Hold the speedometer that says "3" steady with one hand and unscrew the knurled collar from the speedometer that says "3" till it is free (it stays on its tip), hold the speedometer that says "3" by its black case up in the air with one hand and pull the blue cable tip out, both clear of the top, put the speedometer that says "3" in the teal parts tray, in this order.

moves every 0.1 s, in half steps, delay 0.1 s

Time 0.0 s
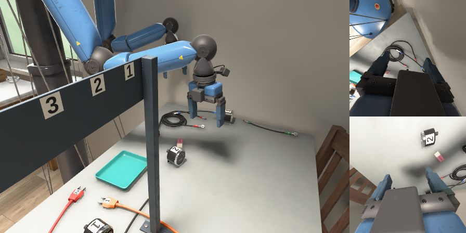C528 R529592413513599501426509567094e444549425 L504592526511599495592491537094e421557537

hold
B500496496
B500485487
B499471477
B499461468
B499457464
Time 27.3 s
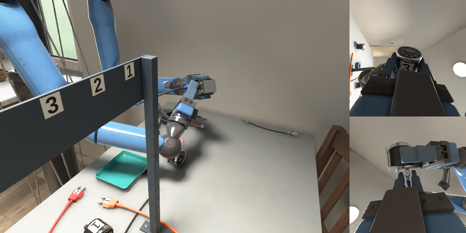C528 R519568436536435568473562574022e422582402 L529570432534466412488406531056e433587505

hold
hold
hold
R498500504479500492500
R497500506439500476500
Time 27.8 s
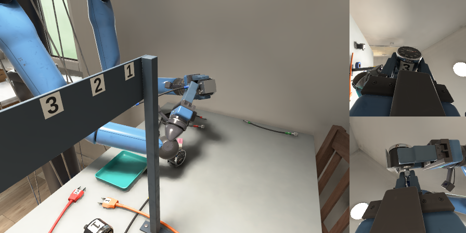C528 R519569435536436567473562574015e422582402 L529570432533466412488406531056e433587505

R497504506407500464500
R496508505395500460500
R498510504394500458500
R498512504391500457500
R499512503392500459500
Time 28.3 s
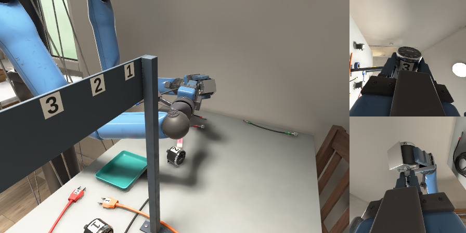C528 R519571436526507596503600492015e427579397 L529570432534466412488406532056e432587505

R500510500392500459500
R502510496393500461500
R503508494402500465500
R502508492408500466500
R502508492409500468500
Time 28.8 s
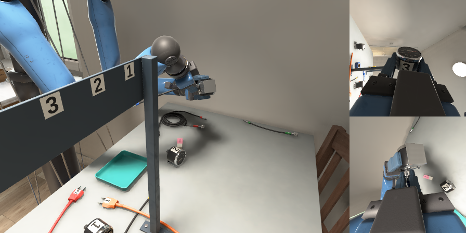C528 R519572435543574552532541415015e431578406 L530570432533466412488406532056e433587505

R502506492412502469500
R504504491412502469500
R504504491410502470500
R504502491409502468500
R503502489405500465500
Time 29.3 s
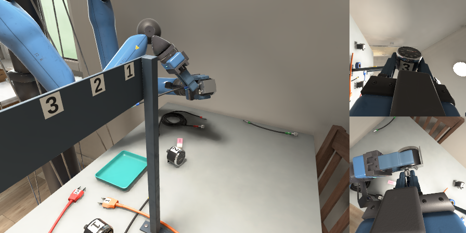C528 R519572434566575490531461413015e424580417 L529570432533466412488406531056e433587505

R504500491403500466510
R502498496433500477507
hold
hold
hold
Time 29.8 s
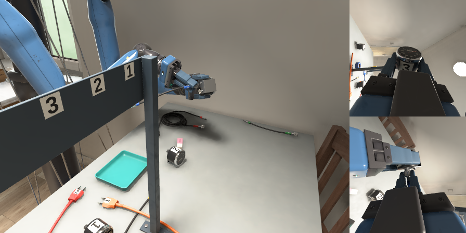C528 R520571432579536451515411457019e413583420 L529570432533466412488406531056e433587505

R500504500500500500500
R498502501503500501500
R498504501533500513500
R499506503575500528500
R499506505593498536500
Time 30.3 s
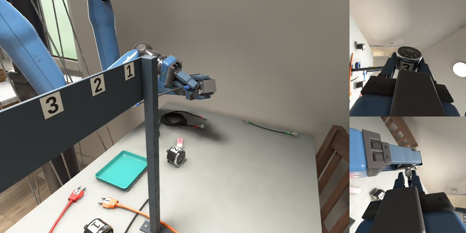C528 R520572432578545456518417448022e415583420 L529570432534466412488406531056e433587505

R498504508594498537500
R498502508591498537500
R497500506589498533500
R495498508589500533500
R495498508590500535500
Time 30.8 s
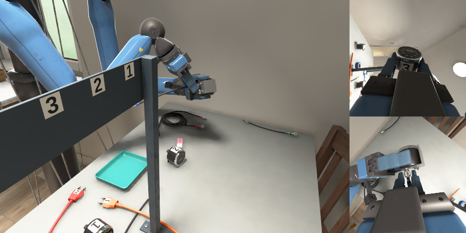C528 R519573434554581523535504406022e430578409 L530570432534467412488406531056e433587505

R495498508590498535500
R497498506596498536500
R497496506602500539500
R497492506609500543500
R498490504612500543500
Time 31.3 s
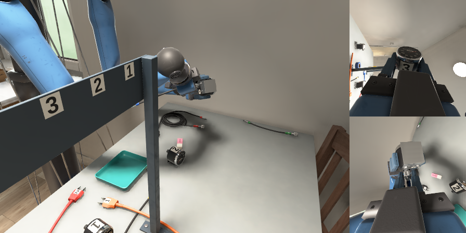C528 R518572436529543585519585451022e428579398 L530570432534467412488406531056e433587505

R500490500611500542500
R500492500611500542500
R502492499612500543500
R502494496609502543500
R502500496589502536478
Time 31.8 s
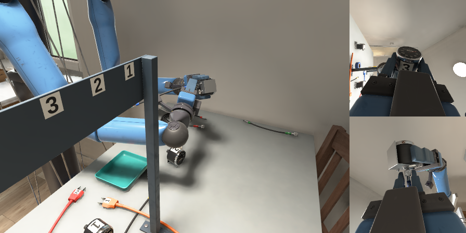C528 R518568436529455585482584551022e423581400 L530570432534467412488406531056e433587505

R502504499549500520500
R500504500518500508500
hold
hold
hold
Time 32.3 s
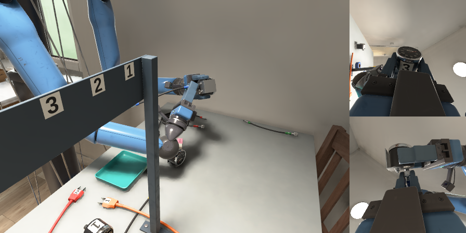C528 R519569435536434566472560575015e422582402 L529570432533467412488406531056e433587505

hold
hold
R496500505455500483500
R497504506410502465500
R498508504394502458500
R498510504394500458500
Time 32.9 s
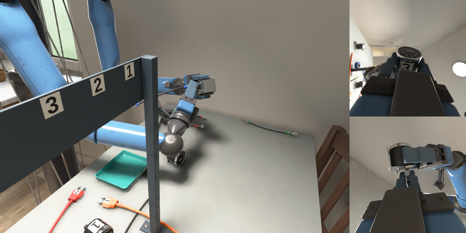C528 R519569436528464589485590541015e424581398 L529570432534466412488406532056e432587505

R498510504392500459500
R498510501392500459500
R500510500392500459500
R501510497392500459500
R503508494399500462500
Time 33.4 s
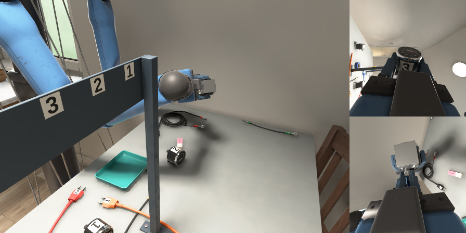C528 R519572436532550580522578442015e430579400 L529570432534466412488406532056e432587505

R502506492405500465500
R502506492411500467500
R504506491412500469500
R504504491412502469500
R503502489412502469500
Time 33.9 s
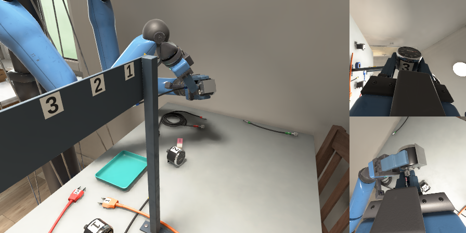C528 R519573434556581516535494406015e427579414 L530570432533466412488406531056e433587505

R503502489411502467500
R503500489408500466500
R503498489402500465500
R503496494420500471510
R502498499460500487507
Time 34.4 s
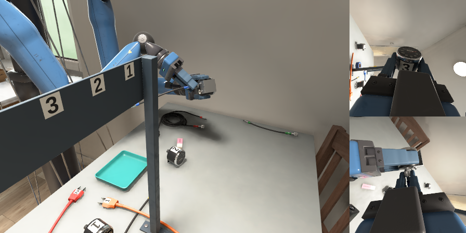C528 R520571432578544456518416449015e414583420 L529570432533467412488406531056e433587505

R502502499
R502504499500500500500
R500504500500500500500
hold
R500502500518500508500
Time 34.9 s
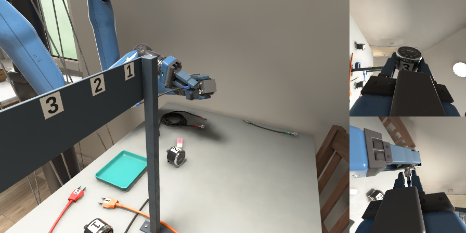C528 R520572432579537452515411458022e413583419 L530570432534466412488406531056e433587505

R500506500560500523500
R498506504589500533500
R498504508596498536500
R498502508593498536500
R497500506590498535500
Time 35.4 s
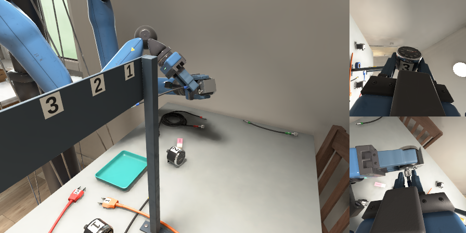C528 R520573433568572484530453417022e422581418 L529570432534466412488406531056e433587505

R495500508588500534500
R495498508588500534500
R498498508590498535500
R497496506593498536500
R497496506601500538500
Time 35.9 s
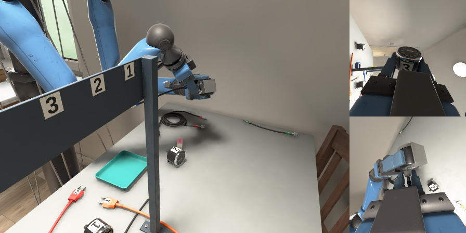C528 R519573436540571558531549418022e431578402 L529570432534467412488406531056e433587505

R497494506608500541500
R498492504611500542500
R498490501611500542500
R500490500612500543500
R502492499612500543500
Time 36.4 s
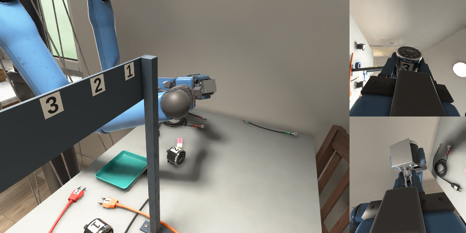C528 R518570436524497597500600503022e425580397 L529570432534467412488406531056e433587505

R502494499609500543500
R502496496602500539478
R502500496567502528500
R501504497526502513500
R500502500506500503500
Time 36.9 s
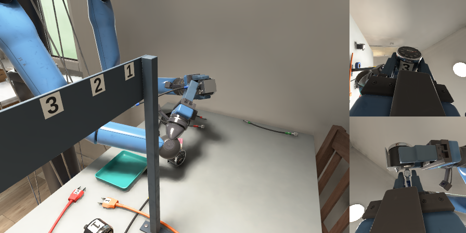C528 R519568435535436568473563573022e422582402 L529570432534466412488406531056e433587505

hold
hold
R498500501496500498500
R496500505463500485500
R495502508422502470500
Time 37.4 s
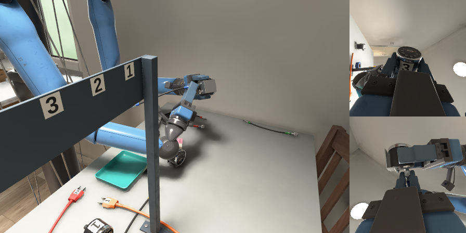C528 R519569435536435567472561574015e422582402 L529570432533467412488406531056e433587505

R497506506400502461500
R498510504394500458500
R498510504392500459500
R499512503392500459500
R500512500392500459500
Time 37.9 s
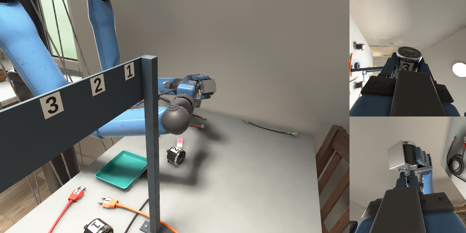C528 R518570436526505597503600494015e426580397 L529570432534466412488406532056e432587505

R501510497392500459500
R501508495398500461500
R503508494405500465500
R502506492409500468500
R504506491412500469500
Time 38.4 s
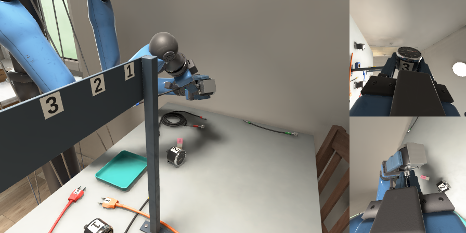C528 R519572435545576546533534412015e430578407 L529570432533466412488406532056e433587505

R504504491412502469500
R504502491412502469500
R504502491411500467500
R503502489408500466500
R503500489402502465500
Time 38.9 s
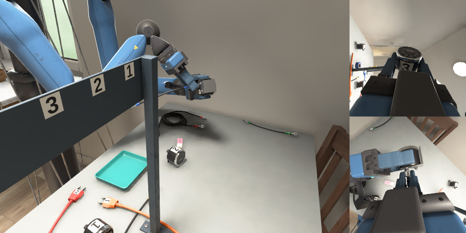C528 R519572433568572485531454416015e423580418 L530570432533466412488406531056e433587505

R503496494414500469510
R501498497453500484507
R502502499485500495500
hold
hold
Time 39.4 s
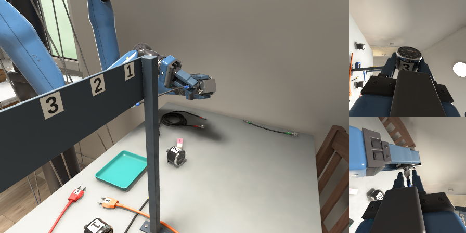C528 R520571432579536451515411457024e413583419 L529570432534466412488406531056e433587505

hold
hold
hold
hold
R500504500542500517500
R499508503584500532500
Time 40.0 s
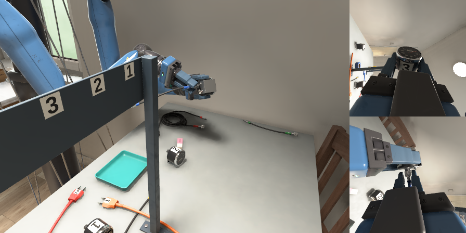C528 R520572432579541453517413453022e415583420 L529570432534467412488406531056e433587505

R497504506596498536500
R498504508593498536500
R498502508590498535500
R495500508590498535500
R495496508589500533500
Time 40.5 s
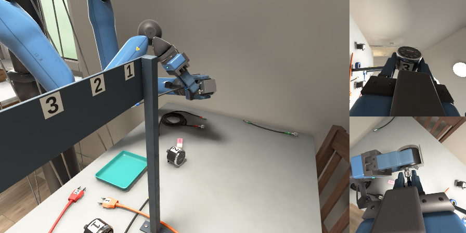C528 R519573434560580505534480408022e427579415 L530570432534467412488406531056e433587505

R497498506590500535500
R497496506591498537500
R497494506596500536500
R497494506604500538500
R496494505611500542500
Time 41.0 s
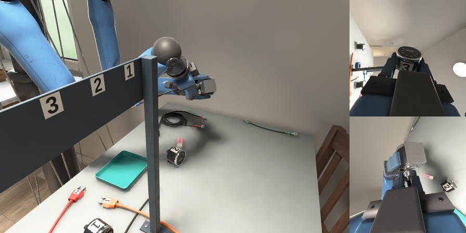C528 R518572436533555577524574437022e429579399 L530570432534467412488406531056e433587505

R499490503612500543500
R501490502612500543500
R500492500611500542500
R501492497609502543500
R502494496606500542500
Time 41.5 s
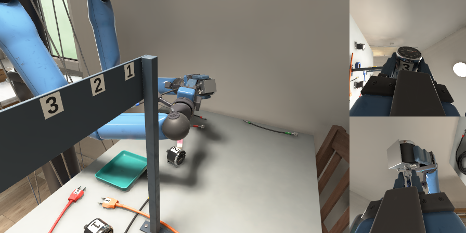C528 R518569436526468591487592536022e424581399 L530570432534467412488406531056e433587505

R502500496585500533478
R501504497543502518500
hold
hold
hold
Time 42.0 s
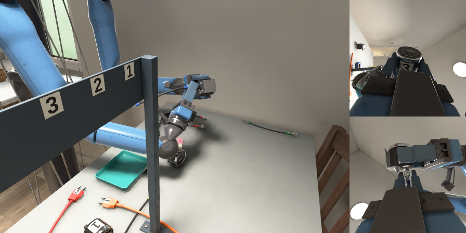C528 R519569435537434566473560575017e421582402 L529570432534466412488406531056e433587505

hold
R498500504481500491500
R497502506439500476500
R497504506407500464500
R498508504395500460500
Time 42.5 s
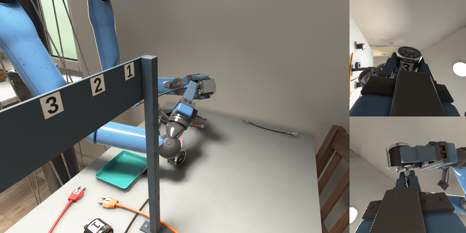C528 R518569436530455584481583552015e424581399 L529570432534466412488406532056e433587505

R498510504391500457500
R498512504391500457500
R498512501392500459500
R500512500392500459500
R502510496395500460500
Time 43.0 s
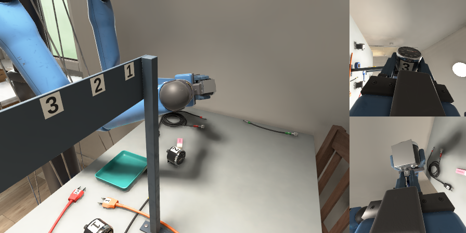C528 R518572436530542586518586452015e429579399 L529570432534466412488406532056e432587505

R503508494402500465500
R502506492408500466500
R504506491411500467500
R504506491413500468500
R504504491412502469500
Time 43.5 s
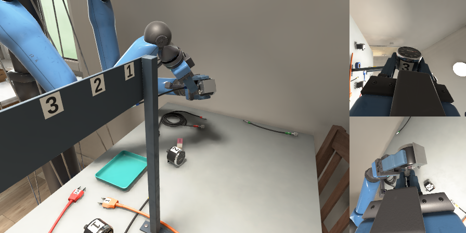C528 R519573434553581525535505406015e428579412 L530570432533466412488406531056e433587505

R504502491411502467500
R504502491409500468500
R503500489405500465500
R502498492405502465510
R502498496435500476507
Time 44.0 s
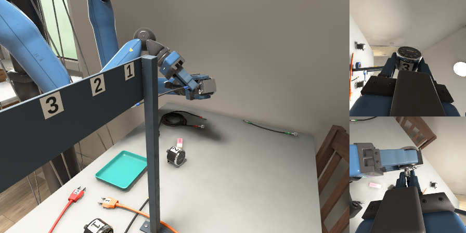C528 R519572432575557466524429433015e417582419 L529570432533467412488406531056e433587505

R502500499474498492500
hold
R501504502504500502500
R501508502534500515500
R499508503575500528500
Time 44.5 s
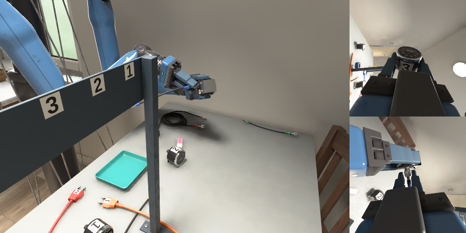C528 R520571432579537452515411456022e413583419 L529570432534466412488406531056e433587505

R497506506593498536500
R498504508593498536500
R498502508592498534500
R497500506590500535500
R495498508589500536500
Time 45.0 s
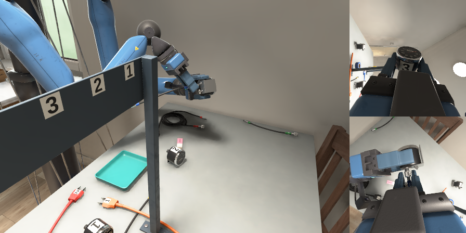C528 R519573434561579502534477409022e426580415 L529570432534467412488406531056e433587505

R495498508590498535500
R497498506592498534500
R497496506596500536500
R497496506602500539500
R499494505608500541500
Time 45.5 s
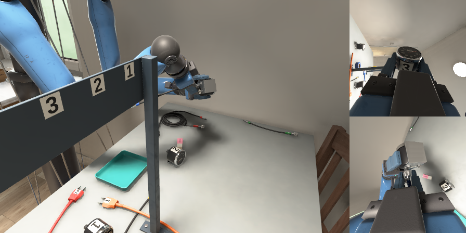C528 R518572436533557575525571435022e429579399 L529570432534467412488406531056e433587505

R498490504611500542500
R498490501612500543500
R500492500612500543500
R502492499611500542500
R502494496608500541500
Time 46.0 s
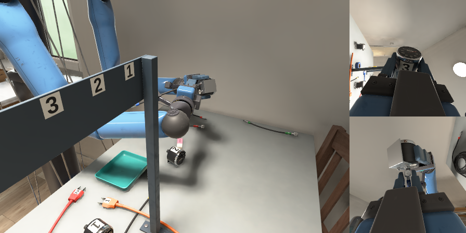C528 R518569436525480595492597522022e425580397 L529570432534467412488406531056e433587505

R502498496590502535478
R502504499550502522500
R500504500517500509500
hold
hold
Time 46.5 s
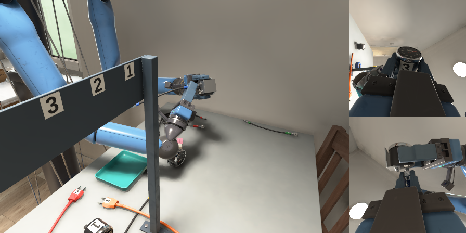C528 R518568435536434566472560575015e421582402 L529570432533466412488406531056e433587505

hold
hold
hold
hold
R499502505457500482500
R497504506412502466500
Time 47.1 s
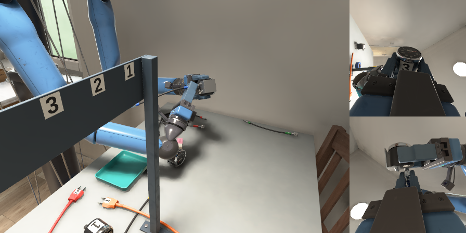C528 R518569436535437569473564572015e422581401 L529570432533466412488406531056e433587505

R498508504395502460500
R498510504394500458500
R498510504392500459500
R499512503391500457500
R500512500392500459500
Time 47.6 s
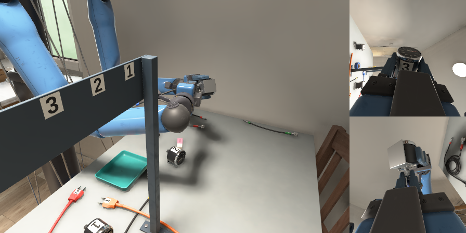C528 R518571436526517595508598480015e427579397 L529570432534466412488406532056e432587505

R501510497392500459500
R501510495399500462500
R503508494405500465500
R504506491409500468500
R504506491412500469500
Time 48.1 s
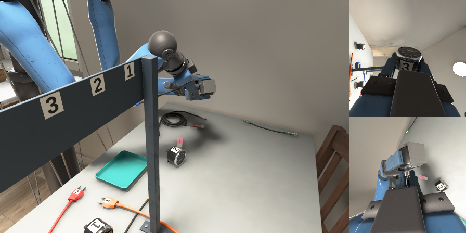C528 R519572435546577543534530411015e430578408 L529570432533466412488406532056e433587505

R504504491413500468500
R504504491412502469500
R504502491409502468500
R504500491405500465500
R504500491402500465500
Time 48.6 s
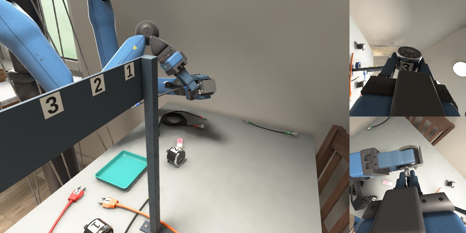C528 R519572433571567476528443423015e419582419 L529570432533466412488406531056e433587505

R501498495420500471510
R500500500460498487507
hold
hold
R502506499520500507500
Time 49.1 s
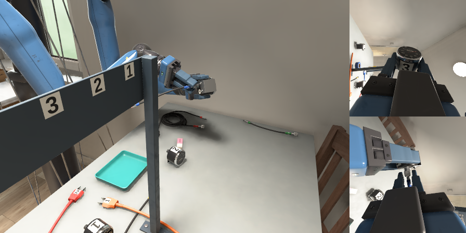C528 R519571432580537452515411458025e413583419 L529570432533466412488406531056e433587505

R500508500560500523500
R499506505588500534500
R498504508593498536500
R498502508593498536500
R498500508590500535500
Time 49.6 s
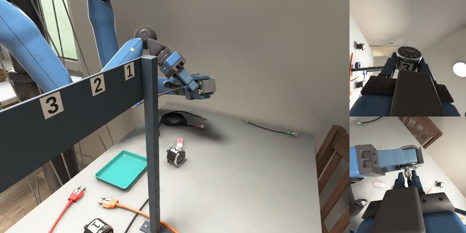C528 R519573433566575490532461414022e425580416 L529570432534466412488406531056e433587505

R495500508589500533500
R495500508590498535500
R495498508590498535500
R497496506593500536500
R498496508600500539500
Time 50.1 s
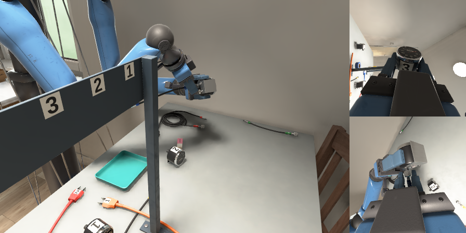C528 R518573435540571558531549418022e430578402 L529570432534467412488406531056e433587505

R497494506608500541500
R498492504611500542500
R501490502611500542500
R501492502611500542500
R502494499612500543500
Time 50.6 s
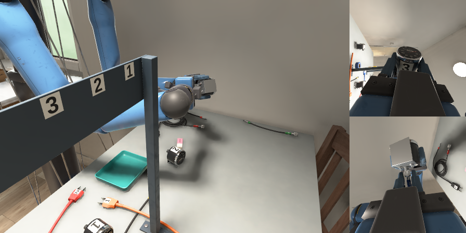C528 R518570436524497597500600503022e425580397 L529570432534467412488406531056e433587505

R501494497609500543500
R501498495603502541478
R502502496570502528500
hold
hold
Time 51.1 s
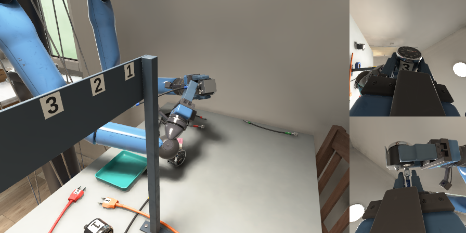C528 R518568435536435567473562574022e421582402 L529570432534466412488406531056e433587505

R500504500501500502500
hold
R499502503497500499500
R497500506463500485500
R495504508422500470500
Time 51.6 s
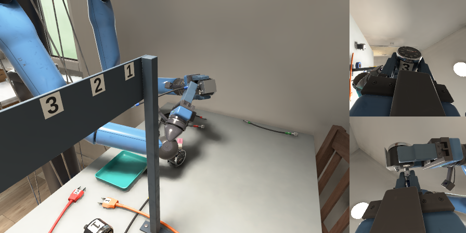C528 R518569435536434566472560575015e421582402 L529570432533467412488406531056e433587505

R496508505399500462500
R498510504394500458500
R498512504391500457500
R499512503391500457500
R500512500392500459500
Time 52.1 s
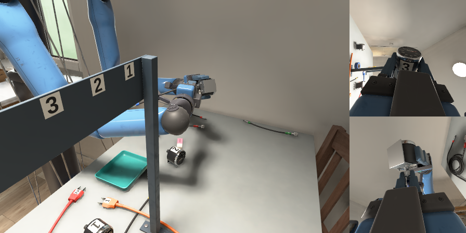C528 R518571436525505597503600494015e426580397 L529570432534466412488406532056e432587505

R501510497392500459500
R501510495398500461500
R503508494405500465500
R502506492409500468500
R504504491412500469500
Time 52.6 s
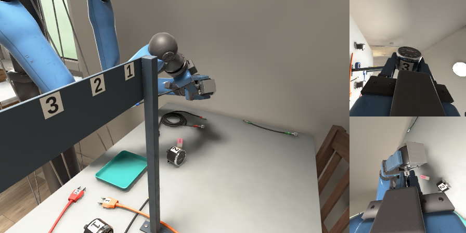C528 R518573435545576546533534412015e430578407 L529570432533466412488406532056e433587505

R504504491412502469500
R504504491411502467500
R502502492411500467500
R504500491408500466500
R504500491403502466500
